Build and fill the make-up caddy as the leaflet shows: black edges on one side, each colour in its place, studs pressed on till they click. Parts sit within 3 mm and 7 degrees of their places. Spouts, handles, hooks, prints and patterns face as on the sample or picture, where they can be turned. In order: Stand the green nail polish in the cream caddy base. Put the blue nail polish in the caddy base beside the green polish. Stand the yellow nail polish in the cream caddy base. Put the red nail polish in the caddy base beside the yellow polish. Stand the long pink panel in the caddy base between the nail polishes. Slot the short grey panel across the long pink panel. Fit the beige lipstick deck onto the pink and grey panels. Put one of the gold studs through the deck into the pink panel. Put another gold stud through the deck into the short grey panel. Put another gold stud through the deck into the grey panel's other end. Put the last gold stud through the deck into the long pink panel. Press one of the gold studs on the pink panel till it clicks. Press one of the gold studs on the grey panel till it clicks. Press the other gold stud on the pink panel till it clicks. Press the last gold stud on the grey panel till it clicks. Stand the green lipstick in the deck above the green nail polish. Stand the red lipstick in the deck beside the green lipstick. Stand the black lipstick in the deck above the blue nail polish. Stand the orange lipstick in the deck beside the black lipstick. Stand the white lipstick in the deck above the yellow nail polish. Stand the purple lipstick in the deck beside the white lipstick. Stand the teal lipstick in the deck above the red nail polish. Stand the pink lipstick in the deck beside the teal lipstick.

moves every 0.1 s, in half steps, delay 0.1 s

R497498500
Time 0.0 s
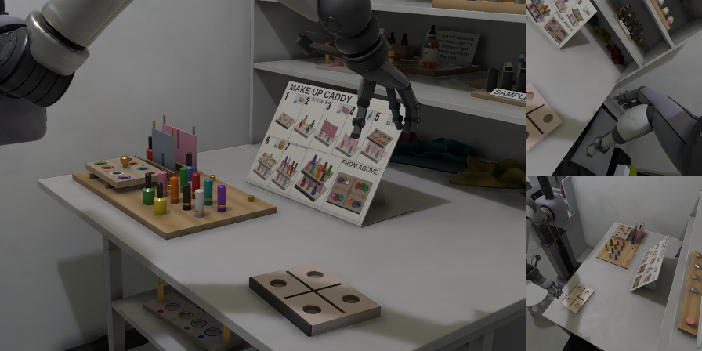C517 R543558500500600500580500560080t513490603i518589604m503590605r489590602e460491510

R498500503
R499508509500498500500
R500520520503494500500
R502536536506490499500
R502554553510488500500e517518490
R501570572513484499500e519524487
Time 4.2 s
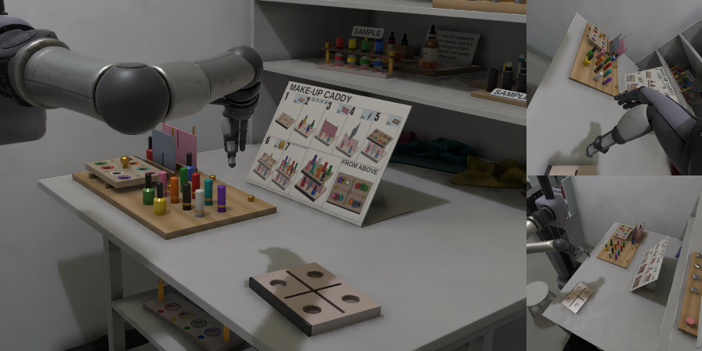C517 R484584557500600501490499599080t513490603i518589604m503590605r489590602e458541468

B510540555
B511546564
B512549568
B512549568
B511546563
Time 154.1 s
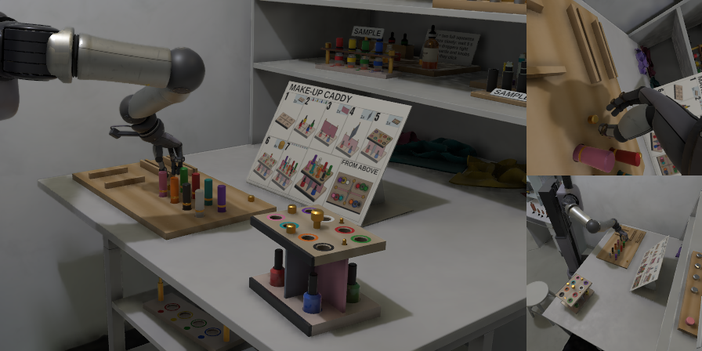C517 R442628663517598489555500584023t512521604i520557605m505557605r491534555e458552590

hold
R498500500
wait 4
R498498498
R498498496
hold
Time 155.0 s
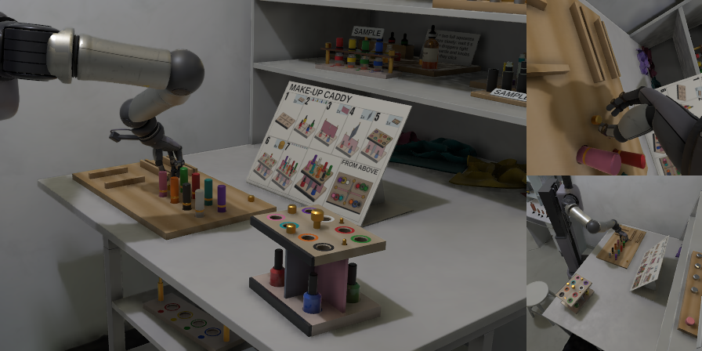C517 R442629662517598489554500584023t512521604i520557605m505557605r491534555e458552590

hold
hold
hold
R494510500
R494520500t500501500i500499500
R494526500t500505499i500497499m500499500
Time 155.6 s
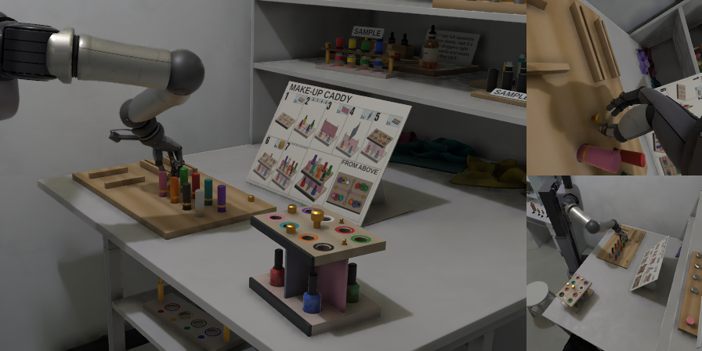C517 R442630662517598489554500584023t512521604i520557605m505557605r491534555e458553590

R496526500t500503500i500496500m500497500
R496520500t500504500i500495500m500496500
R496512500t500503500m500496500
R498506500t500503500i500495500m500496500
Rt500503500i500495500m500496500
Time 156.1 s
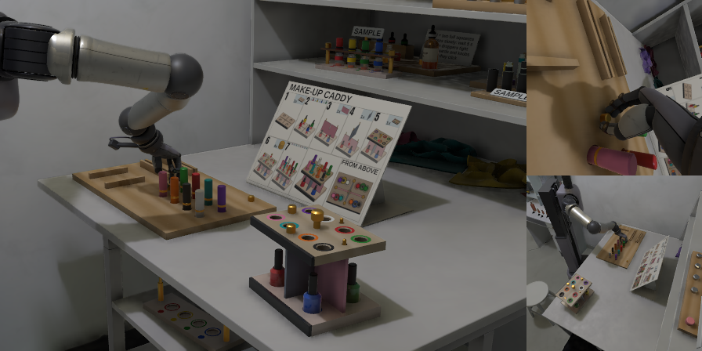C517 R441634662517598489555500584014t513526604i520552605m505553605r491534555e457555591

Rt500503500i500495500m500496500
Rt500499500i500496500m500501500
Rt500504499i499498499m500499499
Rt501509497i499497498m500497498r500500498
Rt501511497i499497498
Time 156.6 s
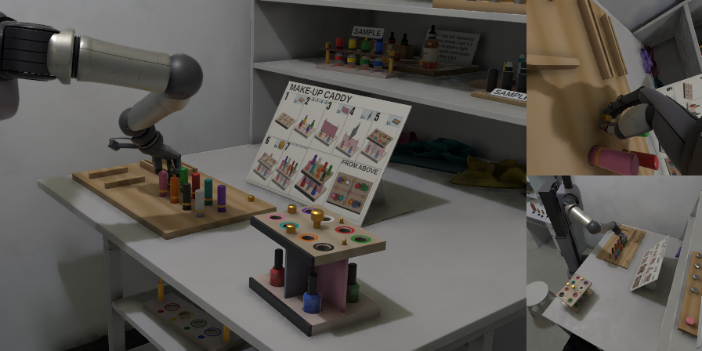C517 R441635662517598489554500584011t512526604i520548606m505551605r491534555e457555591

Rt501507498i500497499m500497499r500500497
R498486500t501507498
R498466500r500500498
R502434494m500496499r500500498
R509402485500502500500e517462461
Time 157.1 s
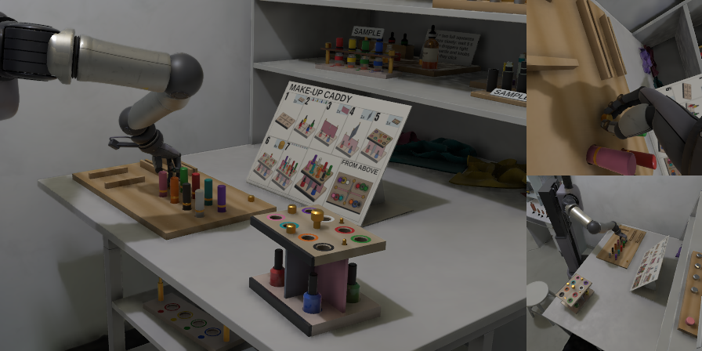C517 R441633662517598489554500584009t513528604i520548605m505551605r491534552e457554591

R524386466500506500500r500501498
R542390443500510500500
R559406422498514500500t501507498i499496499r500501498
R571426405498518500500t501509498m500495498r500501498
R577442395498520500500t501510497i498495498
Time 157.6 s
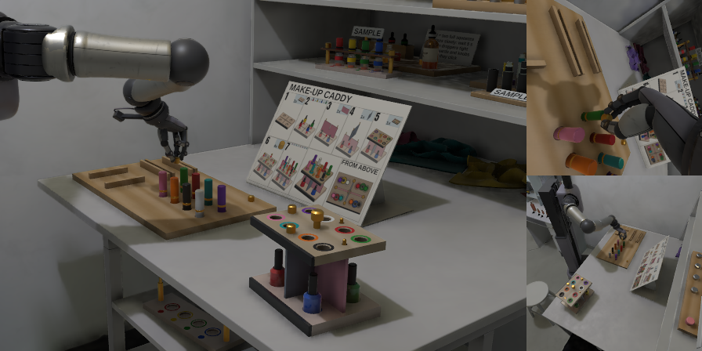C517 R449612652516598488559500581009t513528604i520548605m505551605r491535549e462544572

R582450389500520500500
R584454389500520500500t501511497i499494498m500494498r500501499
R584458387500522500500
R584462387500522498500
R584466385500522498500
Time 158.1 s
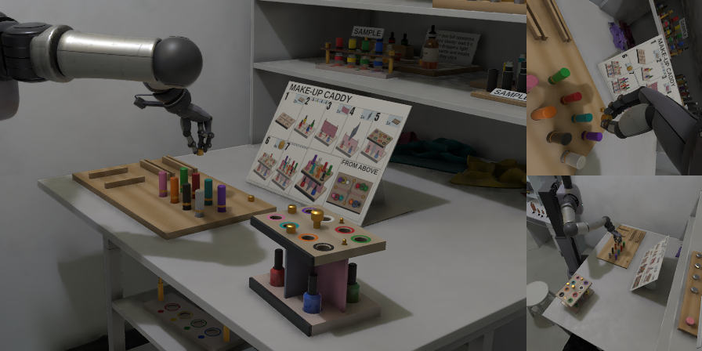C517 R466602630514598486570500571008t513528604i520547605m506551605r491536547e458542544

R582468385498520500500
R584468383498522500500
R584470383498522500500e438510410
R584472381500522500500e437508422
R582476381500522500500
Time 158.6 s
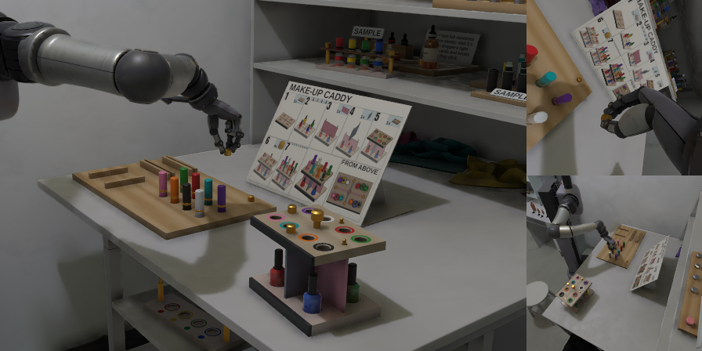C517 R483596606512598484580500560008t513528604i520547605m506551605r491536547e446545523

R582478379500522498500
R582480379500522498500
R582484379498522500500
R582486379498522500500
R580488379498522500500
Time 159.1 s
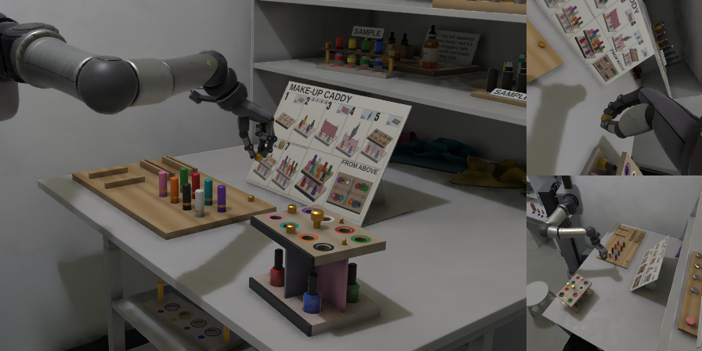C517 R500592582509598482588500547008t513528604i520547605m506551605r491536547e435547514

R580490379500522498500i499496498m499493497
R578492377500522498500
R578496377500522498500
R579500375500522500500
R578504377500522500500
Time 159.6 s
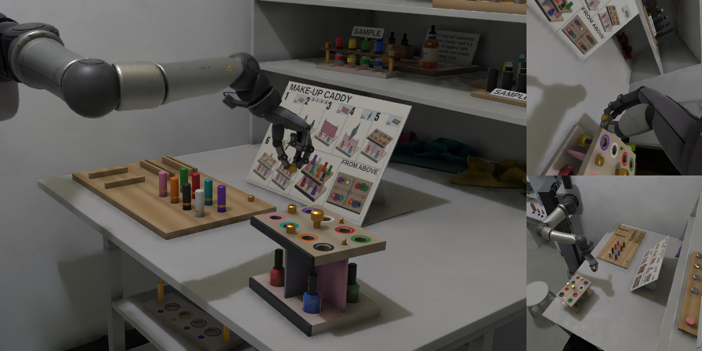C517 R517590556507598481594500533008t513528604i520547605m505550605r491536547e432547511

R578506377498522500500
R572510383498522498500
R565518394498520498500
R550526417498514498500
R531532450
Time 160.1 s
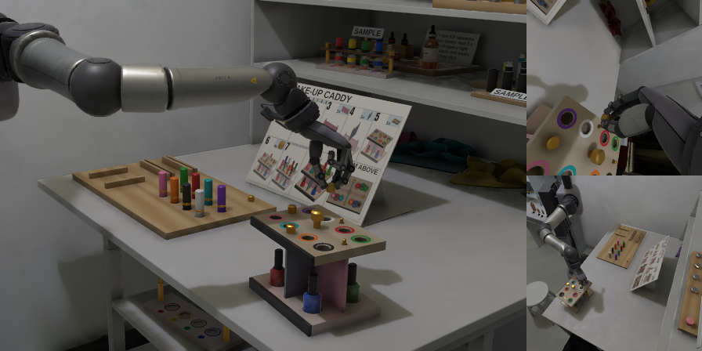C517 R532593532504598480598500519008t513528604i520547605m505550605r491536547e436547515

R514528477500504500500
R505518492
R500510498500502500500
hold
hold
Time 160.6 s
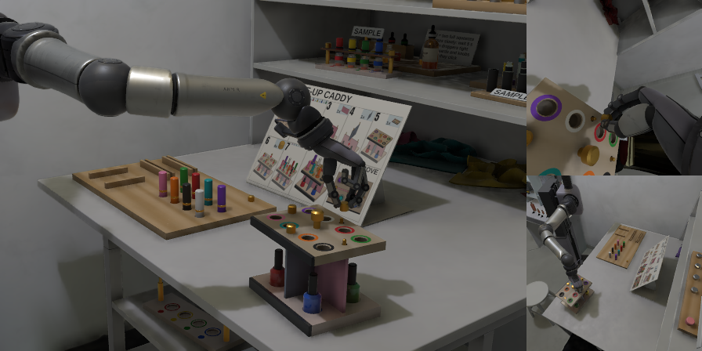C517 R535598528503598480599500516008t513528604i520547605m505550605r491536547e438547516

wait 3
R498498504
hold
R498498504
R498498504
hold
Rt501511496i499497499
hold
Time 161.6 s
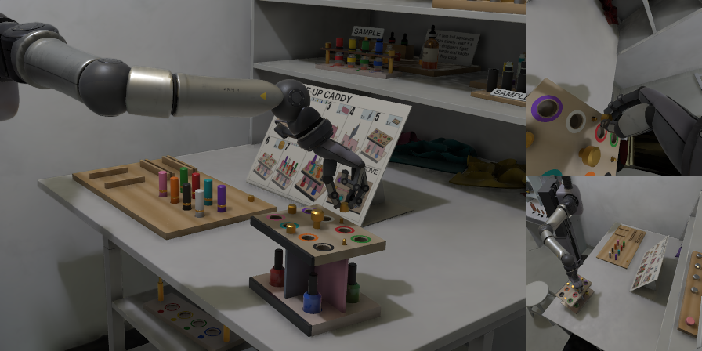C517 R535598528503598480599500516008t513528604i520547605m505550605r491536547e438547516

hold
R498502504498500500500
R496506506494500502500
R495510508490500501500
R495512508488500501500
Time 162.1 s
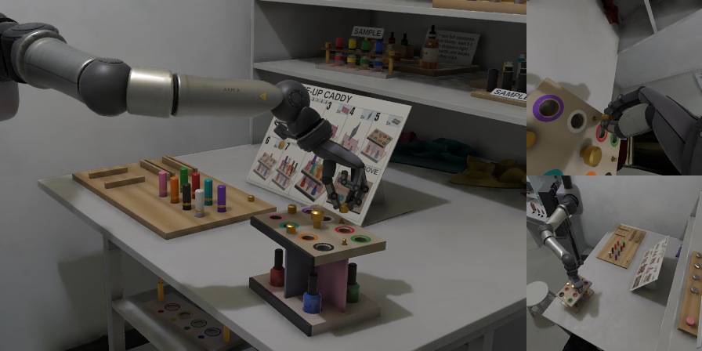C517 R534599528503597477599501516008t513529604i520548605m505550605r491536547e438547516

R495512508488500501500
R496512506490500501500
R496512506492500501500
R498514504
R498514504
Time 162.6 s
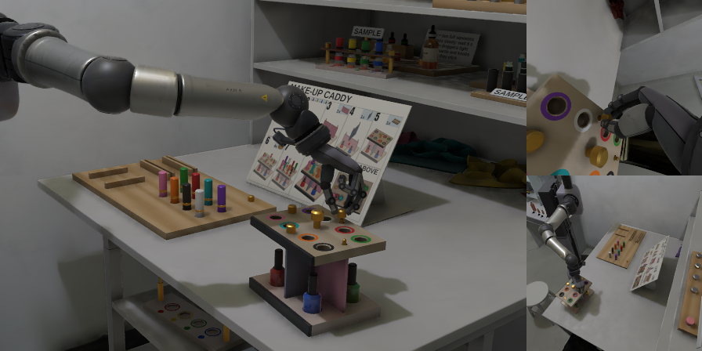C517 R534601529502596471599503516008t513529604i520548605m505550605r491536547e439546517

R498514502
R498510502
hold
hold
hold
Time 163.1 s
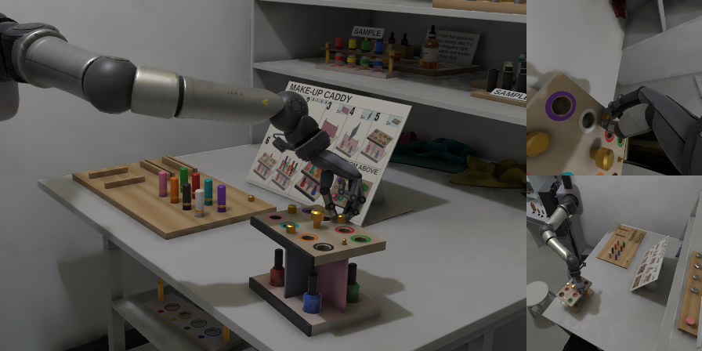C517 R534604529502596471599503516008t513529604i520548605m505550605r491536547e439546517

Rt500507498i499498500m500495498
R500498502t500502500i500499500m500499500
Rt500499500i500501500m500501500
Rt500498500i500502500m500502500
Rt500497500i500504500m500504500
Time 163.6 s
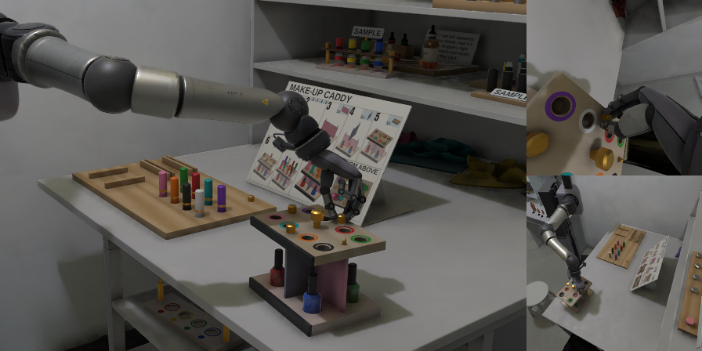C517 R534603529502596471599503516011t513527604i520549605m505552605r491536547e439546517

Rt500496500i500507500m500505500r500500501
R498498502t500496500r500499504
hold
Rr500499504
R498488502r500499504
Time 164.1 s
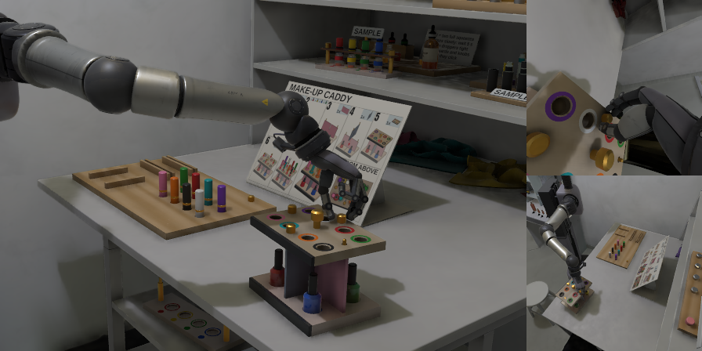C517 R534604529502596471599503516021t513522604i520556605m505557605r491535551e439546517

R498474502r500499504
R493462516500498500500t500499500i499502500m500501500
R485458539502496500500
R473466570504494500500
R463478600508492501500
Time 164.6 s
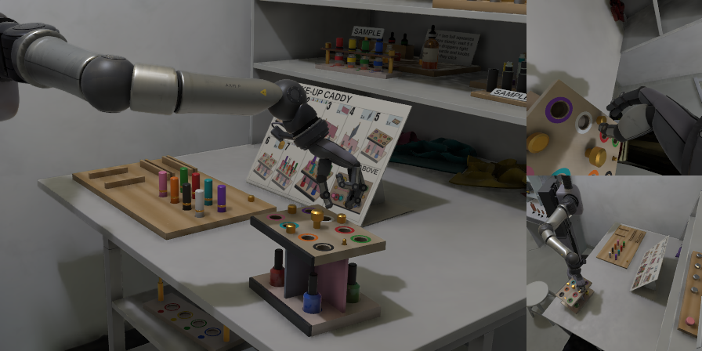C517 R532598534502596472598503517023t513522604i520558605m505558605r491534555e438546516

R456492621510490501500
R451502633510490503500
R451510637510490503500
R449514639510490503500
R449518637510490501500r500500501
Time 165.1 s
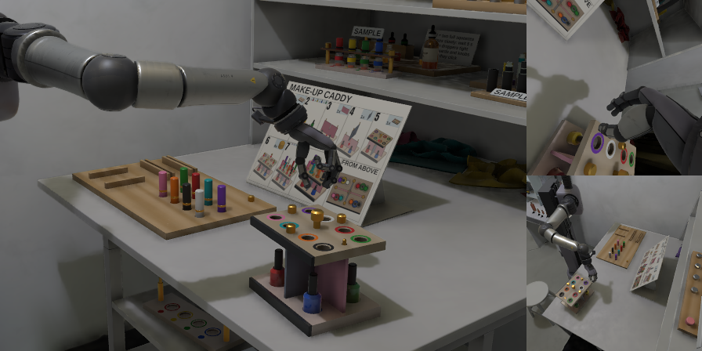C517 R523598559503598478597503524024t513522604i519558605m505558605r491534555e440545517

R449520637510490501500
R451524637512490503500
R451526637512488503500
R451530635510488503500
R451534633510488503500
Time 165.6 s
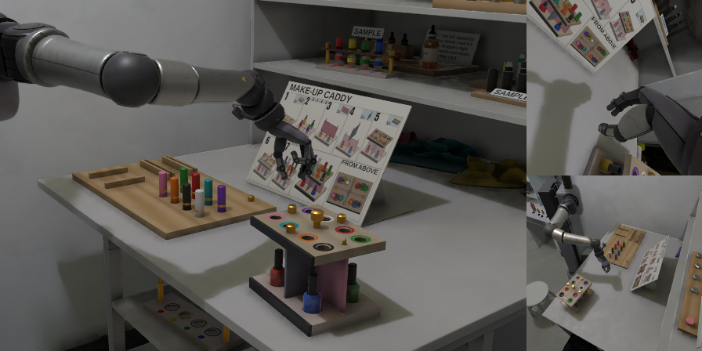C517 R513603587503599486595502531024t513522604i519558605m505558605r491534556e447545525

R451538633510490503500
R451542631510490503500
R451544631510490503500
R451546629510490503500
R451548629510490503500
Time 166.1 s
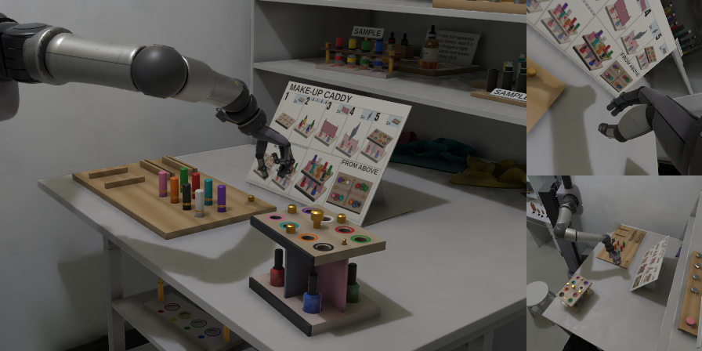C517 R504612614502600492592501538024t513522604i519558605m505558605r491534556e456544541

R451552627510490503500
R454556623510490503500
R456562615510490503500
R466560594508492503500
R476554563
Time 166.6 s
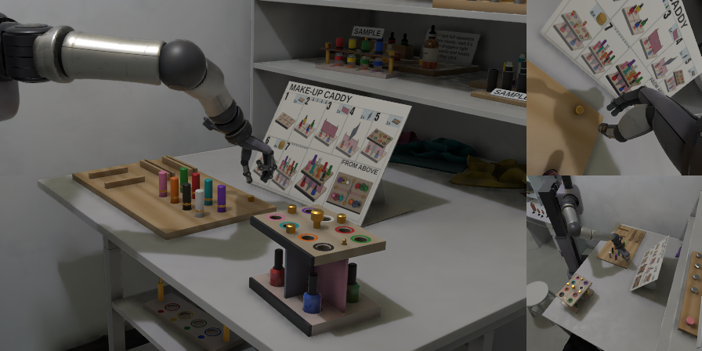C517 R496624638500600499590500544024t513522604i519558605m505558605r491534556e462545562

R486540533
R491524515
R496512506
hold
hold
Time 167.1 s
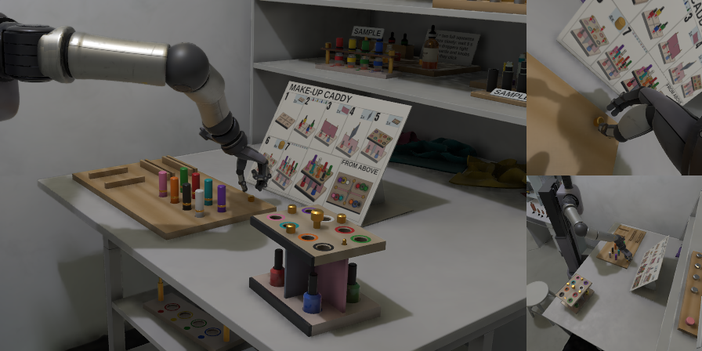C517 R494629643500600500589500545024t513521604i519558605m505558605r491534556e462547568

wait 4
R498498498
hold
hold
hold
R496508498
R494518498m500499500
R494526498t500504499i500498499m500497499r500500499
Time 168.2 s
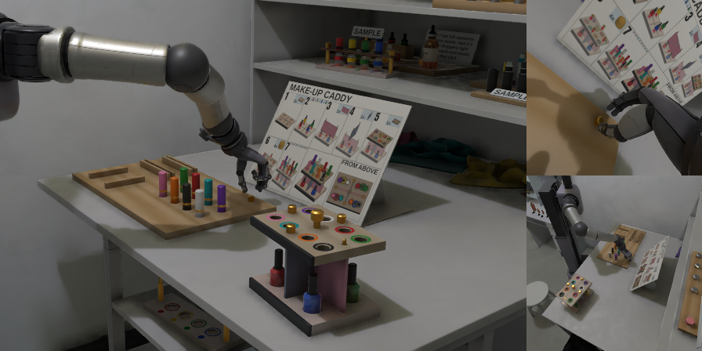C517 R494630642500600500589500545024t513522604i519558605m505558605r491534556e462547568

R496524498t500503500i500497500m500496500r501500500
R498518500t500504500i500496500m500495500
R498510500m500496500
R498506500t500503500i500496500m500495500
Rt500503500i500496500m500495500
